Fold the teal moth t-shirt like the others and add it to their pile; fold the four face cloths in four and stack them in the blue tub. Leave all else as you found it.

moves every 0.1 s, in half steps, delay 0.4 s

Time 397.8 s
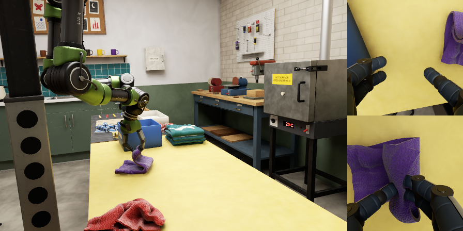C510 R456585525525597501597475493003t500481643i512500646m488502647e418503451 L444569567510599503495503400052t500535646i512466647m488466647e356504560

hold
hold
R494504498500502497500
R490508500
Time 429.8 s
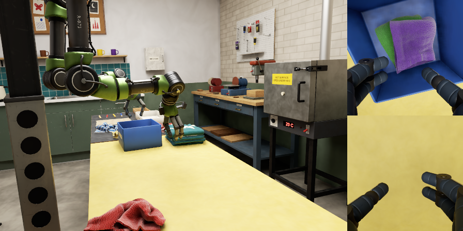C510 R496569522514599504553496415046t500468645i512531647m488531647e421505466 L442560619507600502600494497047t500532645i512469646m488468646e363504554

L523492477502534497500
L515494481504528498500
L512494486501522498500
hold
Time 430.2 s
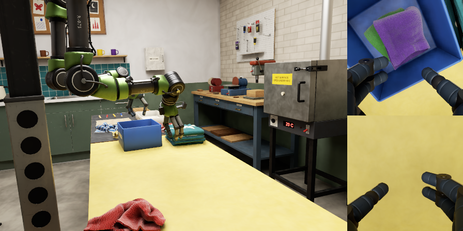C510 R496569522514599504553496415046t500468645i512531647m488531647e421505466 L447558615508600503596493472047t500532645i512469646m488468646e365505557

hold
hold
hold
R499500509t500502500i500498500m500498500 L503502478500502500500
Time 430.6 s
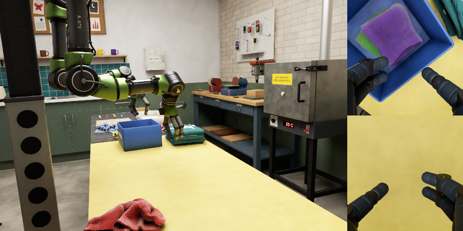C510 R496569522514599504553496415046t500468645i512531647m488531647e421505466 L451557612510599503588492454047t500532645i512469646m488468646e367505559

R498502520t500506499i500495499m500495499 L509504455
R499506536t500502500i500498500m500498500 L515506425502506501500
R500508549500502503500t500499500i500501500m500501500 L520508404503506500500
R501508554i500502501 L522510391501508498500
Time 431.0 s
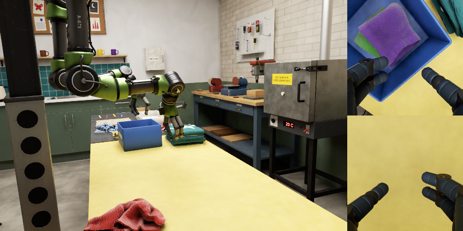C510 R496569522514599504553496415046t500468645i512531647m488531647e421505466 L451557611510599502588492453047t500532645i512469646m488468646e367505559

R499508558m500501500 L523512387501508498500
R500508556 L523512387500508500500
R498508555502502501500 L523514387500508500500
R501508552 L520518387500508500500
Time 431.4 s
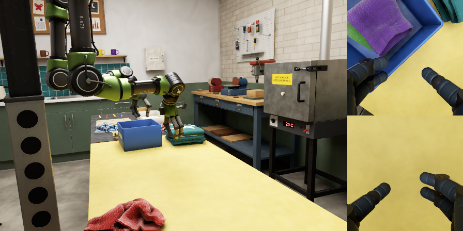C510 R496570530513599503552496415043t500469645i512530646m488529646e425505468 L455558597510599503586493450047t500532645i512469646m488468646e361504557

R499508550 L519524389
R501506547500500503500 L517528388500506500500
R499506543 L516530389500506500500
R499506543502502501500 L516532389501506498500
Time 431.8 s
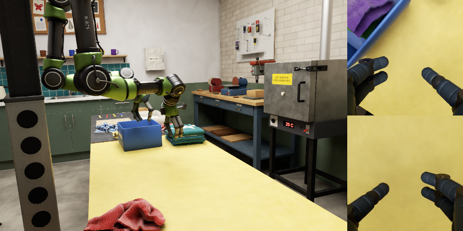C510 R496572539512599503551497414044t500469645i512530647m488530646e430505471 L459561577510599504584494446047t500532645i512469646m488468646e356504560

R497508542502502501500 L515534388501506498500
R499506543503502502500 L515534388500506500500
R500506542 L513532390500506500500
R501506537 L515530398500506500500
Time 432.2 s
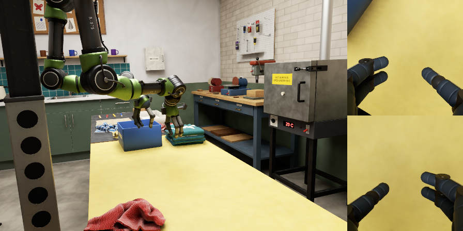C510 R497573547511599503551497414044t500469645i512530647m488530646e435505475 L462566559509599504582495443047t500532645i512469646m488468646e356504565

R500504534502500501500 L510528409
R499502526 L509522428500504500500
R499502519 L505516447
R498500510 L503508468
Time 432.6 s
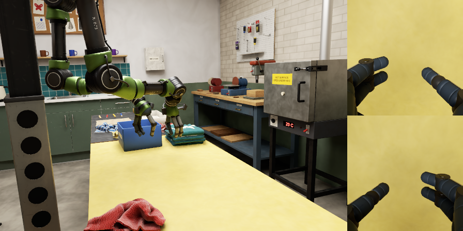C510 R497574554510599504550499414044t500469645i512530647m488530646e437505478 L464571542509599505580495441047t500532645i512469646m488468646e360504567

R497500505
hold
hold
hold
